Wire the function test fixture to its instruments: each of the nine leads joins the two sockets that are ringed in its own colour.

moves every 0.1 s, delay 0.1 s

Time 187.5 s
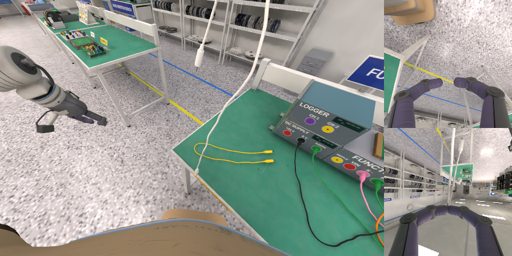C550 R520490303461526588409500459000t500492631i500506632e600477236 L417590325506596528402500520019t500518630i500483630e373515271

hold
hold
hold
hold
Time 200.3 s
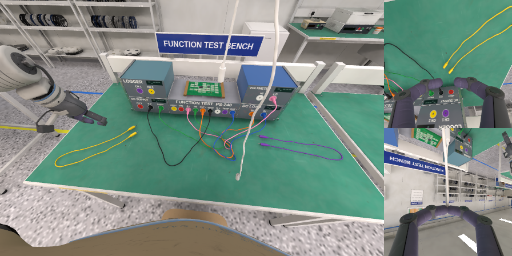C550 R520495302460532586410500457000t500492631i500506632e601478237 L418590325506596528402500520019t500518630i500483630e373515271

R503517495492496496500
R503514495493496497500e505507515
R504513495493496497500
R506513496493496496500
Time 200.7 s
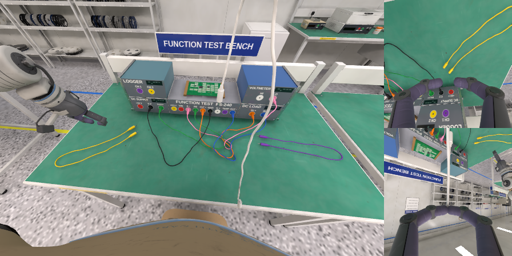C550 R520502300457543580412500453000t500492631i500506632e603480241 L417590325506596528402500520019t500518630i500483630e373515271

R506512495494496496500
R506512495494496496500
R507513496493496496500
R510515496492497496500
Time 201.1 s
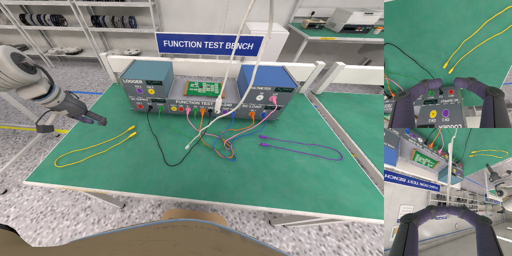C550 R522509298456553573415500448000t500492631i500506632e606482244 L417590325506596528402500520019t500518630i500483630e373515271

R514518496492497495500
R519524495491498494500
R524530495490498493500
R529535495488499491500e515512503
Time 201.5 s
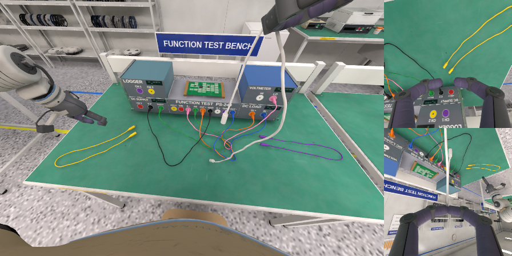C550 R527517297457564564417500444000t500492631i500506632e610486246 L417590325506596528402500520019t500518630i500483630e373515271

R532540496486500490500t500513491i500481486e514511501
R534542495486500490500t500515489i500478483e514512502
R534543495486501491500t500516487i500475480
R534543495487501491500t500518486i500473477
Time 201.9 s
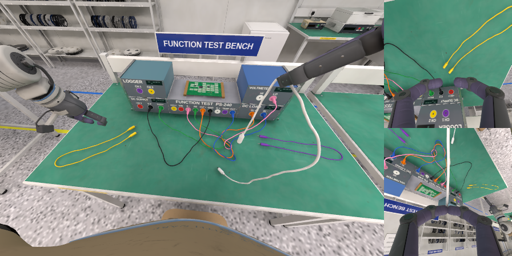C550 R540534295465579550418500443000t500492631i500506632e616491247 L417590325506596528402500520019t500518630i500483630e373515271

R534543495488501491500t500520484i500471474
R535544494488501491500t500521483i500470472e511514504
R533543494488501492500e509512502
R534543495489501492500e509510501
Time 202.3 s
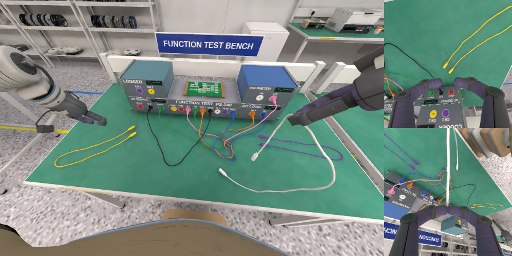C550 R554553293476590535417500444000t500493631i500506632e622498249 L417590325506596528402500520019t500518630i500483630e373515271

R534543496490501493500e508511502
R533542495491502493500e507511502
R533544495492503494500e508515504
R533544496493503495500e510519506
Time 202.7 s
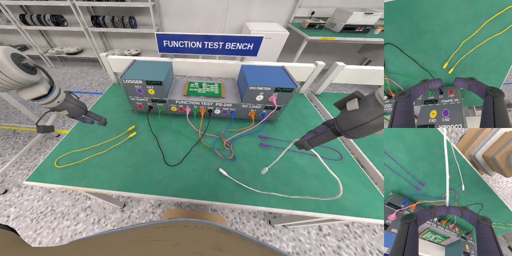C550 R569572291486597521416500446000t500493631i500506632e626503249 L417590325506596528402500520019t500518630i500483630e373515271

R534544496493504496500
R534543496494505496500
R535544496495506496500
R534545496497507497500
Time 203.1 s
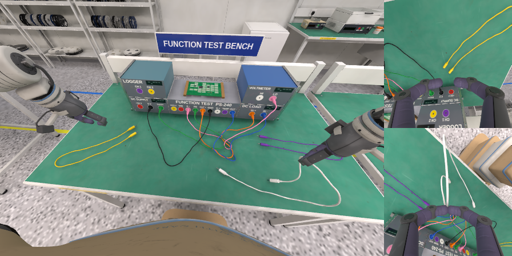C550 R583591290492599511413499450000t500493631i500506632e631512251 L417590325506596528402500520019t500518630i500483630e373515271

R534544496498509498500
R534544497498510499500
R533544497499512499500
R533544497500513499500
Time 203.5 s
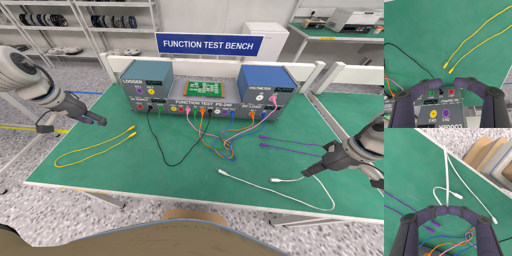C550 R597611288496600506408498461000t500493631i500506632e637526249 L417590325506596528402500520019t500518630i500483630e373515271

R532543497502513499500
R530539498503513500500e509527483
R527534498503511500500e506524486
R521526499503507499500e504516491
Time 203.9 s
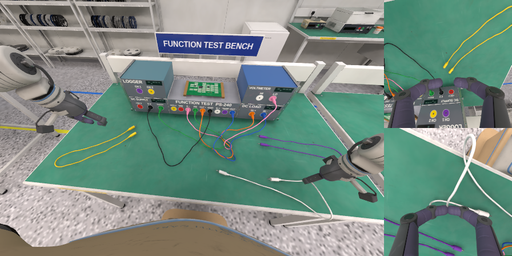C550 R610629287497600507402499478000t500493631i500506632e641537243 L417590325506596528402500520019t500518630i500483630e373515271

R515520499e502511495
R508510500t500519484i500471474e501507496 Le501501502
Rt500516487i500475480
Rt500513491i500480486
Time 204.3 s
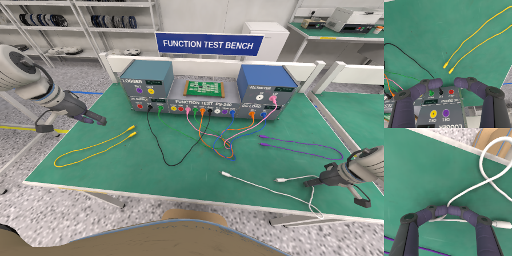C550 R617638287498600509401500484000t500493631i500506632e642542239 L417590325506596528402500520019t500518630i500483630e373515271

Rt500514490i500479484
Rt500516488i500476481
Rt500517486i500474478
Rt500518485i500473476
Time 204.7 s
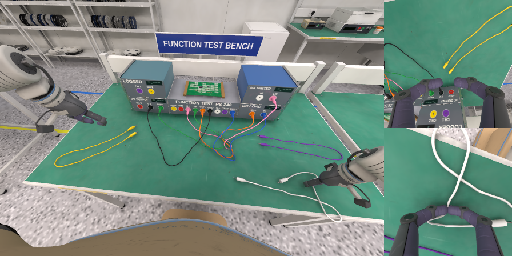C550 R618638287499600510401500484000t500493631i500506632e642543239 L417590325506596528402500520019t500518630i500483630e373515271

R500499499t500516487i500475479
R501499499t500501499i500492495
R501499498t500479507i500520506
R501499499t500469508i500533508
Rt500467508i500537508
Rt500470505i500534505
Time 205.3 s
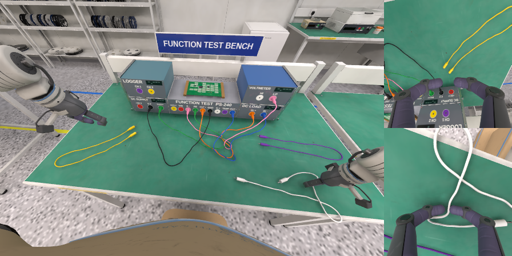C550 R618637287499599510401500484017t500481634i500515635e642543239 L417590325506596528402500520019t500518630i500483630e373515271

Rt500476502i500529503
Rt500482501i500525502
Rt500490500i500520502
Rt500497499i500516503
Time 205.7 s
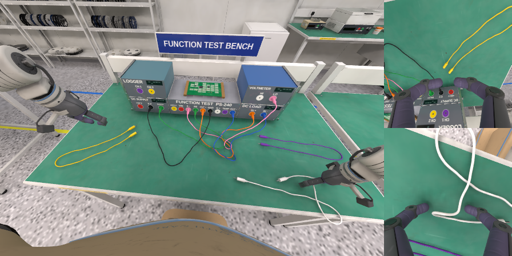C550 R618636287499599510401501484070t500454637i500541637e642542239 L417590325506596528402500520019t500518630i500483630e373515272

Rt500502499
Rt500505499i500512504
Rt500507500i500510505
Rt500507500i500509505
